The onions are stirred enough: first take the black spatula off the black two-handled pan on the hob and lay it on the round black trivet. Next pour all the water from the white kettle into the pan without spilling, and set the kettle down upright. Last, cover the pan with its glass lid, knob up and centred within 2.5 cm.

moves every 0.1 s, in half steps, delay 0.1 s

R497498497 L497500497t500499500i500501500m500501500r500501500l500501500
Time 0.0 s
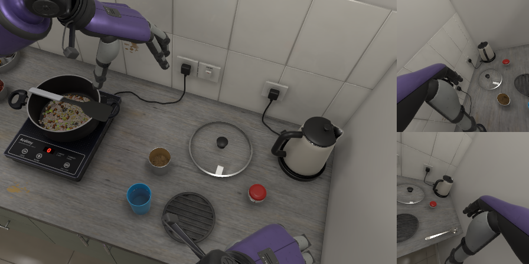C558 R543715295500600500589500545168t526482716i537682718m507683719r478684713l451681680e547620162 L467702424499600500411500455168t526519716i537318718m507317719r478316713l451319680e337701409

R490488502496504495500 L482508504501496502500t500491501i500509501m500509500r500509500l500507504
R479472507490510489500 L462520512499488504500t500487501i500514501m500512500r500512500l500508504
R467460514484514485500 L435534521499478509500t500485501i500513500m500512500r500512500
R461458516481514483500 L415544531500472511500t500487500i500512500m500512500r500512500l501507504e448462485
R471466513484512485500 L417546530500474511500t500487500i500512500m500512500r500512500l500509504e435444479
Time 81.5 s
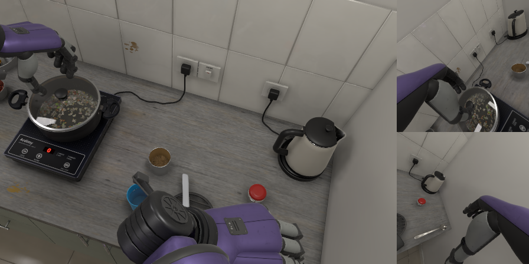C558 R536704297514598483594492533168t526481716i537682718m507683719r478684713l451681680e528609183 L406724432502600500435502424071t526467717i537370719m507369719r478369713l452365691e288729377

L507468483
hold
L497498499
hold
hold
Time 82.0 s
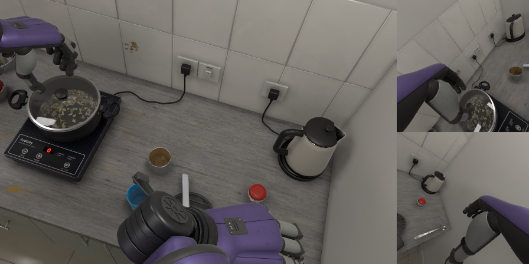C558 R536704297514598483594492533168t526481716i537682718m507683719r478684713l451681680e528609183 L407719430501600499435501424071t526467717i537370719m507369719r478369713l452365691e292723381

hold
hold
hold
hold
hold
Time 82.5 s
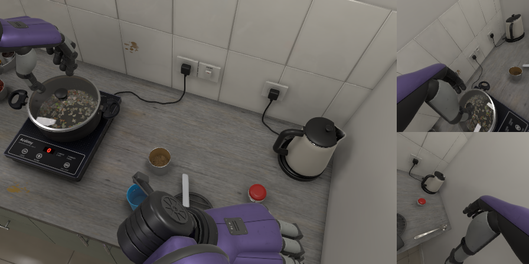C558 R536704297514598483594492533168t526481716i537682718m507683719r478684713l451681680e528609183 L407718430501600499435500424071t526467717i537370719m507369719r478369713l452365691e292723381

hold
hold
hold
hold
hold
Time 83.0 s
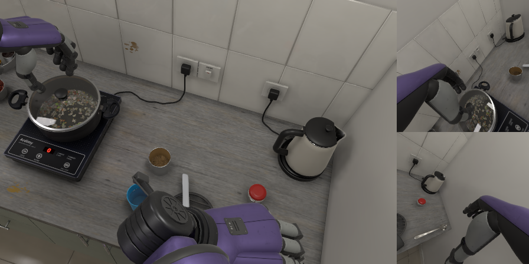C558 R536704297514598483594492533168t526481716i537682718m507683719r478684713l451681680e528609183 L407718430501600499435500424071t526467717i537370719m507369719r478369713l452365691e292723381

hold
hold
hold
hold
hold
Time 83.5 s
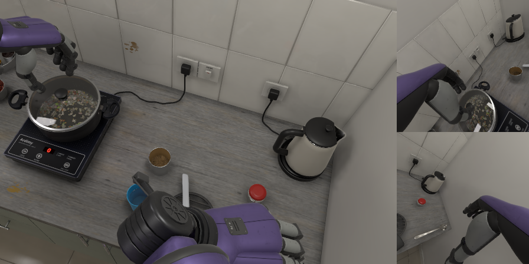C558 R536704297514598483594492533168t526481716i537682718m507683719r478684713l451681680e528609183 L407718430501600499435500424071t526467717i537370719m507369719r478369713l452365691e292723381

done
